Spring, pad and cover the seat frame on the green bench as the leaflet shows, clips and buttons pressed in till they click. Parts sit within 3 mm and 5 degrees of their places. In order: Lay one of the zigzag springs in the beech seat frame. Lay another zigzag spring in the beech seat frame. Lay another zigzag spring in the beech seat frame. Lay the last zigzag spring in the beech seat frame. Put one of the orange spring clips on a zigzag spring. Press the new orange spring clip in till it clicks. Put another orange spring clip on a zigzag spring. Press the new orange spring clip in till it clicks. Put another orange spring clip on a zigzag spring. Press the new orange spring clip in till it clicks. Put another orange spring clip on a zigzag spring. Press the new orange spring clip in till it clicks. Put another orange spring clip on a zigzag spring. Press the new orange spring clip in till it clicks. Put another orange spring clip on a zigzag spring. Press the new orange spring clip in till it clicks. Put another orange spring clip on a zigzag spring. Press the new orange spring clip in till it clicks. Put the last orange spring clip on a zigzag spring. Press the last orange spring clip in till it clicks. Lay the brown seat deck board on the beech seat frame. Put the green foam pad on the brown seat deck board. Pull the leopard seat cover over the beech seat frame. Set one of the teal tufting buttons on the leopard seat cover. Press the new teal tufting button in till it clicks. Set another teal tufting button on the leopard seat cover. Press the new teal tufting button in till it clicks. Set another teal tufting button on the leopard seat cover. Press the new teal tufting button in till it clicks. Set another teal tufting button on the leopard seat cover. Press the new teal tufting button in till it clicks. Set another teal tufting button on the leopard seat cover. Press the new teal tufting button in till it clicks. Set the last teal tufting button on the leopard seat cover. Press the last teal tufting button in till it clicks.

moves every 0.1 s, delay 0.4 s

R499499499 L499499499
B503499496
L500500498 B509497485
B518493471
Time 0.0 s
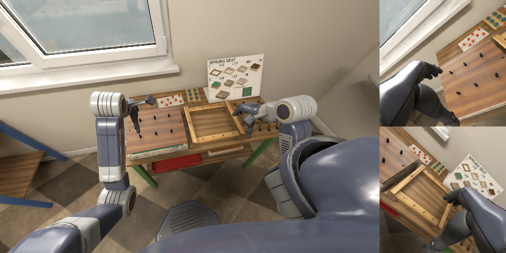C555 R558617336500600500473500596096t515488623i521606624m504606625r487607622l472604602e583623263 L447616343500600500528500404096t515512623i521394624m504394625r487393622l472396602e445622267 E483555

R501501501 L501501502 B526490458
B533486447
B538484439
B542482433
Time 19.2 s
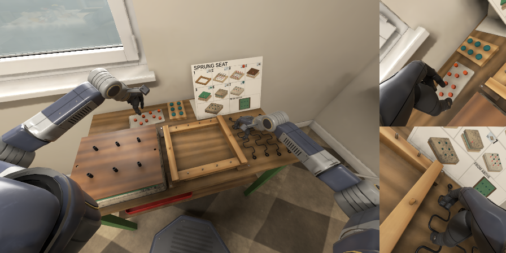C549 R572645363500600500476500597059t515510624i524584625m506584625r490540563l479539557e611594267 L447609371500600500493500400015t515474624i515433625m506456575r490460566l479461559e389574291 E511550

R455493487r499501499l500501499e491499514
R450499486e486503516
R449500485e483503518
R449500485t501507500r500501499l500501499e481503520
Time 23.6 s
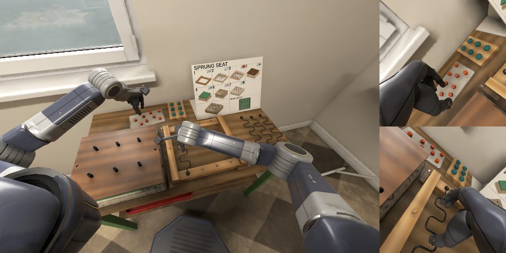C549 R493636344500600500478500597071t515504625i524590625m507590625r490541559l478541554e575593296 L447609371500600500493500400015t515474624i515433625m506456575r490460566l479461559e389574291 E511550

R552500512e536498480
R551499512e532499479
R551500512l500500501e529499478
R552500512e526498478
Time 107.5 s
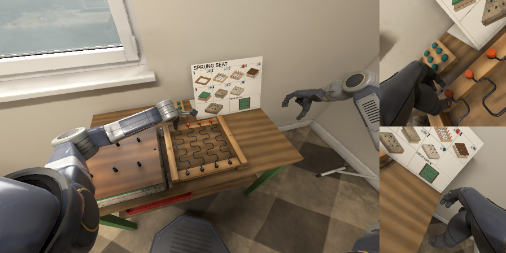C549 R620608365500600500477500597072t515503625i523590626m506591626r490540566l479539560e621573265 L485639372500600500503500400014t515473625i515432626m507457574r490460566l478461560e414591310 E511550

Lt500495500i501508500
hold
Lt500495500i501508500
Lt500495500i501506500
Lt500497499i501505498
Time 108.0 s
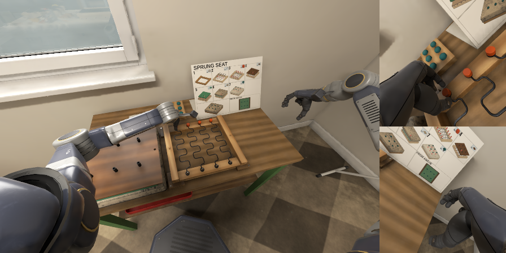C549 R620608365500600500477500597072t515503625i523590626m506591626r490540566l479539560e621573265 L485640372500600500503500400014t515473625i515432626m507457574r490460566l478461560e415592310 E511550

Lt500493498i501509497m500500499r500500498l501500499
Lt501489496i502513495m500500497r500500497l501500497
Lt501488496i502513495r500500497
Lm500500497r500500497l501500497
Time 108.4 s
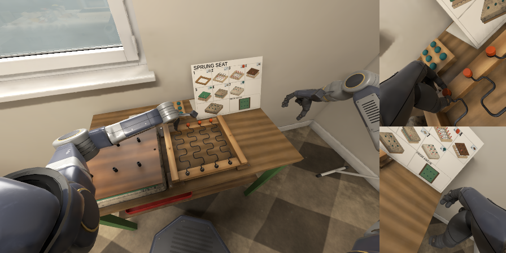C549 R620608365500600500477500597072t515503625i523590626m506591626r490540566l479539560e621573265 L485640372500600500503500400006t515469625i516439627m507457574r490460566l478461560e415592310 E511550

L499497499m500500497r500500497
L499496499m500500497r500500497l500500498
L500496499t501490497i502513496m500500497r500500497l500500498
L500496499e500495503
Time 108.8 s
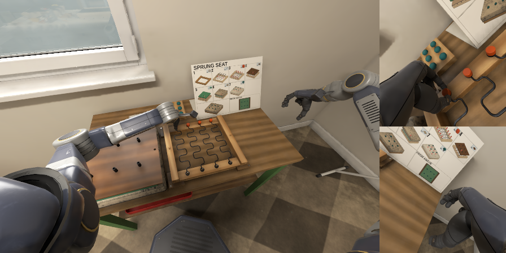C550 R620608365500600500477500597072t515503625i523590626m506591626r490540566l479539560e621573265 L485640372500600500503500400005t516468624i516440626m507456571r490460563l479461557e415592310 E511550

Lt501489497m500500497r500499497l500499498
hold
Li502512496m500500497l500499498
hold
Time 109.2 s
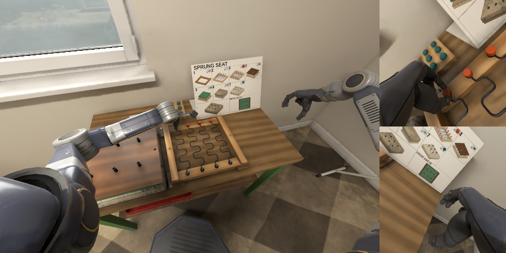C550 R620608365500600500477500597072t515503625i523590626m506591626r490540566l479539560e621573265 L485640372500600500503500400005t516468624i516440626m507456568r490460560l479461554e415592310 E511550

L499499499t500494498i501506498m500500499
L499500499t500499500i499500500m500500501l500500501
Lt500501500i500499500
L500500499t500503500i500498500
L500497499t500504500i500497500m500500501
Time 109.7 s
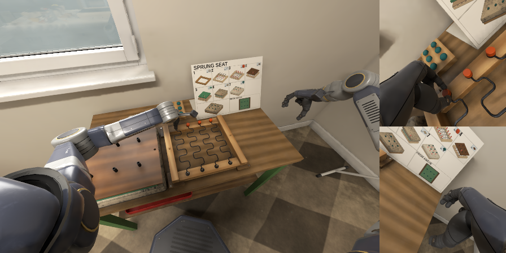C550 R620608365500600500477500597072t515503625i523590626m506591626r490540566l479539560e621573265 L485640372500600500503500400005t516469624i516441626m507456564r490459557l478459552e414591310 E511550

L499493499t500505500i499494500m500500502r500500502l500500502
L493487503t500502500r500502503l501502503
L482481509m500500502r500501505l501502503
L470484514m499500502l500500502
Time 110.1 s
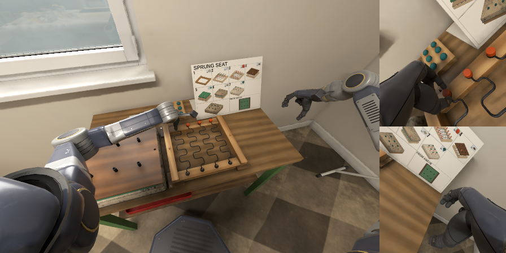C549 R620608365500600500477500597072t515503625i523590626m506591626r490540566l479539560e621573265 L485640372500600500503500400009t515471624i516438626m507456565r490459557l478459553e414591310 E511550

L459492519m499500502l500500502e481492489
L453498522m500500502r500500502e481492488
L452500523m500500502r500500502l501501502e483493488
L453500523m500500502r500500502l501500502e487495490
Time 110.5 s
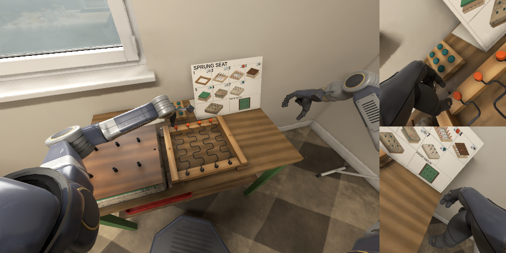C549 R620609365500600500477500597072t515503625i523590626m506591626r490540566l479539560e621573265 L480634375500600500503500400015t515474624i515433626m507456567r490460561l479461556e412589310 E511550

L456501521m500500502r500500502e490496492
L460503519m500500502
L466505516m500500502l500500501
L471508513m500500502
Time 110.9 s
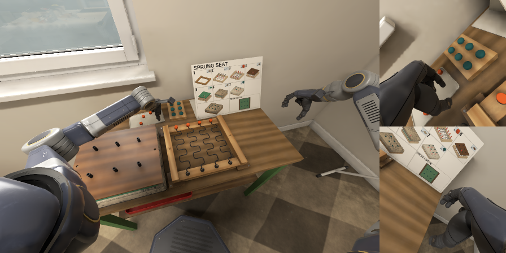C549 R621608365500600500477500597072t515503625i523590626m506591626r490540566l479539560e621573265 L460633385500600500503500400015t515474624i515432626m506456570r490460564l479461558e404585305 E511550

L475510512m500500502
L479510510m500500502
L484508507e501499502
L489505504
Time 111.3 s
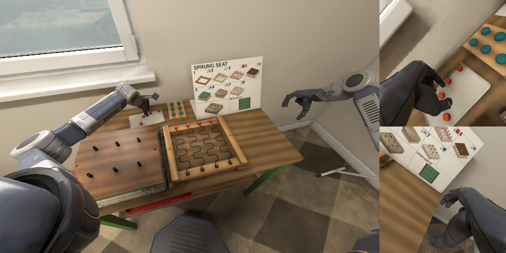C549 R621608365500600500477500597072t515503625i523590626m506591626r490540566l479539560e621573265 L443635394500600500503500400015t515474624i515432626m507457572r490460566l479461559e400584302 E511550

hold
hold
hold
hold
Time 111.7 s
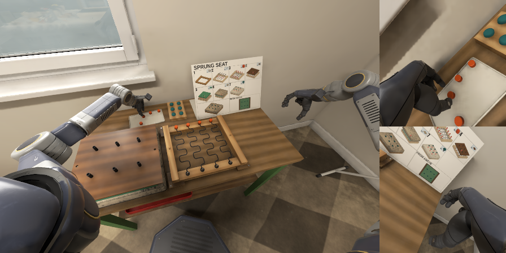C549 R621608365500600500477500597072t515503625i523590626m506591626r490540566l479539560e621573265 L435639399500600500503500400015t515474624i515432626m507457574r490460566l479461560e400585301 E511550

hold
L501499499
hold
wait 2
L501500499 B500501500
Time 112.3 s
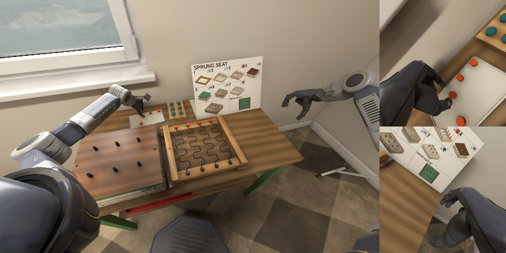C549 R621608365500600500477500597072t515503625i523590626m506591626r490540566l479539560e621573265 L434639399500600500503500400015t515474624i515432626m507457574r490460566l479461560e400585301 E511550

L504500499 B499504500
L508499500 B498507500
L509499500 B498510500
L509499499 B498511500
L509500499 B498510500
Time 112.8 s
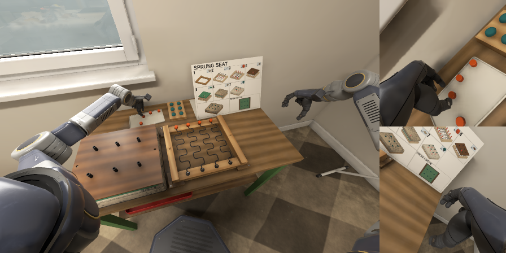C549 R620608365500600500477500597072t515503625i523590626m506591626r490540566l479539560e621573265 L435639399500600500503500400015t515474624i515432626m507457574r490460566l479461560e400585301 E511550

L507500499 B498507500
L505499499 B499504500
hold
hold
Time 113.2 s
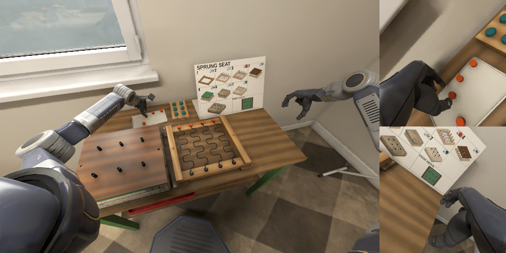C549 R621608365500600500477500597072t515503625i523590626m506591626r490540566l479539560e622573265 L439639399500600500503500400015t515474624i515432626m507457574r490460566l479461560e402585303 E511550

hold
hold
hold
L499505499
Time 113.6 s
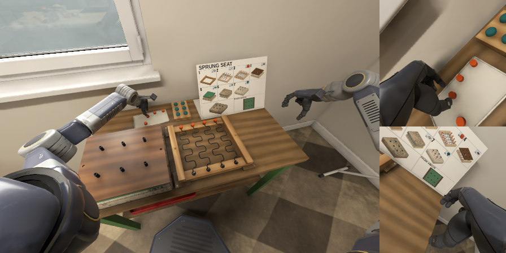C549 R621608365500600500477500597072t515503625i523590626m506591626r490540566l479539560e621573265 L441639399500600500503500400015t515474624i515432626m507457574r490460566l479461560e403586304 E511550

L499511498
L500513498
L499511499
L500509499
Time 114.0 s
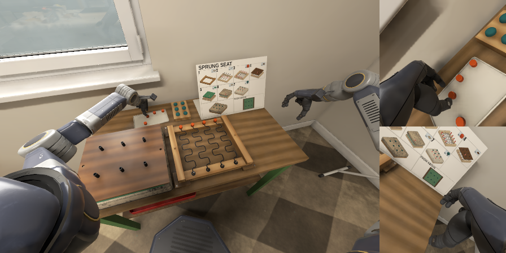C549 R621608365500600500477500597072t515503625i523590626m506591626r490540566l479539560e621573265 L441639399500600500503500400015t515474624i515432626m507457574r490460566l479461560e402586303 E511550

L500506499
L500503499
hold
hold
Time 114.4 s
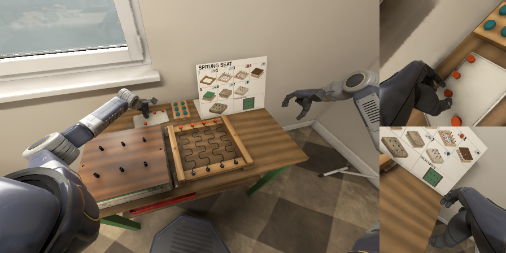C549 R621608365500600500477500597072t515503625i523590626m506591626r490540566l479539560e621573265 L440645399500600500503500400015t515474624i515432626m507457574r490460566l479461560e403588303 E511550

Lt500496500i501507500
L500501499t500495500
Lt500495500i501508499
Lt500495500i501508499
Lt500495500i501507500
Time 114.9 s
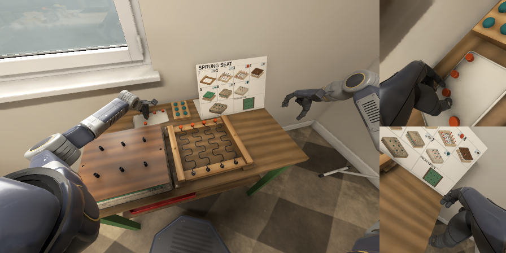C549 R621608365500600500477500597072t515503625i523590626m506591626r490540566l479539560e621573265 L441646399500600500503500400014t515474624i515432626m507457574r490460566l479461560e404589303 E511550

Lt500497499i501504499
Lt500493497i501508496m500500498r500499498l500500498
L499500499t501488496i502512495m500500497r500500497l501500497
L499496499m500500497
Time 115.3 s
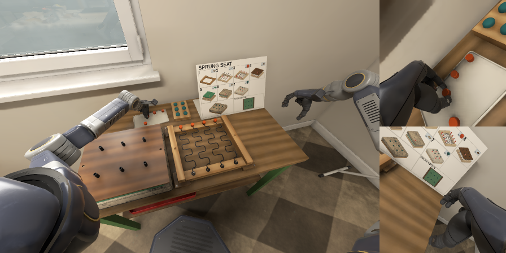C549 R620608365500600500477500597072t515503625i523590626m506591626r490540566l479539560e621573265 L441646399500600500503500400006t515469625i516439626m507457574r490460566l479461560e404589303 E511550

L500491499m500500497r500500497l501499497
L501484498m500500497r500500497
L504478496500501500500m500500497r500500497l500500498e496489502
L516475488500502500500m500500497r500500497l500500498e495489501
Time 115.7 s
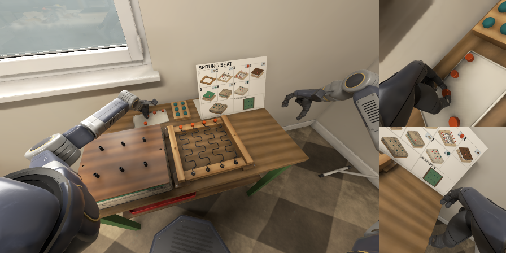C549 R621608365500600500477500597072t515503625i523590626m506591626r490540566l479539560e621573265 L440646399500600500503500400005t515469624i516441625m507457572r490460563l479461557e404589303 E511550

L529475480500504500500e496492501
L536479476500505500500t502488497i501510497m500500497r499499498l500499498e499495502
L538484474500505500500e502498503
L540491472499505500500m500500497r500499498l500499498e505502504
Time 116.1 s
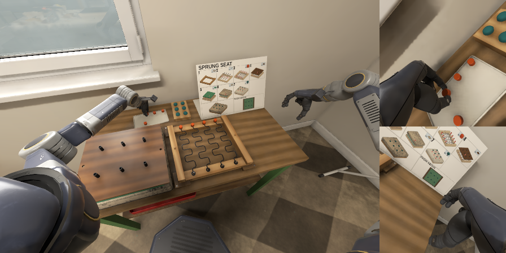C549 R621608365500600500477500597072t515503625i523590626m506591626r490540566l479539560e621573265 L441640398500600500503500400005t515468624i516441625m507456569r491460560l479460555e402587303 E511550

L542497471499505500500e507503506
L543499471500505500500e510504508
L543500471500506500500t502490497i502512496m500499499r499498499l500499499e511504509
L543500471500506499500e514504511
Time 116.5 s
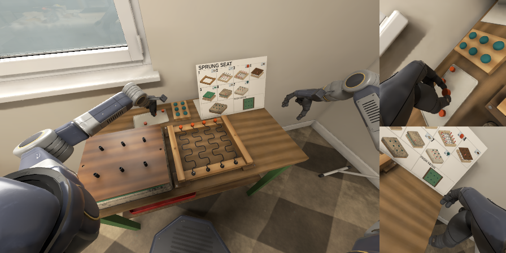C549 R620608365500600500477500597072t515503625i523590626m506591626r490540566l479539560e621573265 L456631388500600501496501400005t515468624i516440626m507456565r490459558l479460553e401584303 E511550

L542500471499505499500e516504512
L542499471499505500500e520504514
L542499471500506500500e522504515
L542500471500506500500e524504515
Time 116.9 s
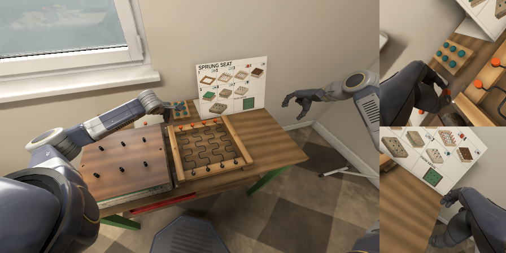C549 R620608365500600500477500597072t515503625i523590626m506591626r490540566l479539560e621573265 L477630374500600501487501401005t516468624i516440626m507456563r490458556l478458551e405586306 E511550

L542500471500505500500e528503516
L542500471500505500500e531502516
L542500471500506500500e533502515
L542499471500506500500e535502514
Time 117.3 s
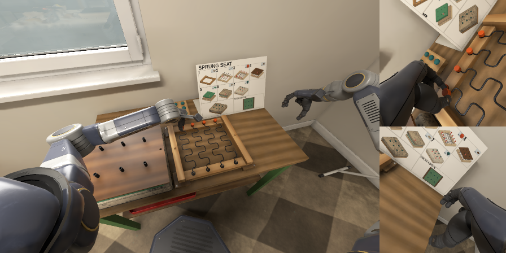C549 R620608365500600500477500597072t515503625i523590626m506591626r490540566l479539560e621573265 L496630360500600500478500402005t516468624i516441625m507455563r490457556l478458551e413588311 E511550

L542499471500505499500e537502512
L542500471500505499500e539501510
L542500471500506500500e541500508
L541499471500506500500e542499506
